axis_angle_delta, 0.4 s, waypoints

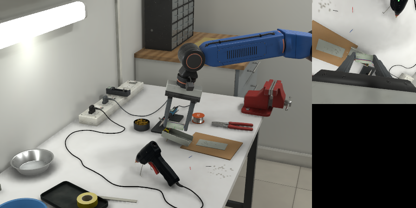R 469 671 86, 9 16 -98, 44 88 19, 68. Camera -877 1313 790, 85 -36 -38, -39 -92 0

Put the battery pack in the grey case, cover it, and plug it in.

position: -0.5 -1.9 -1.0; rotation: 0.07 0.01 -1.00 16.3; gripper: 6.4
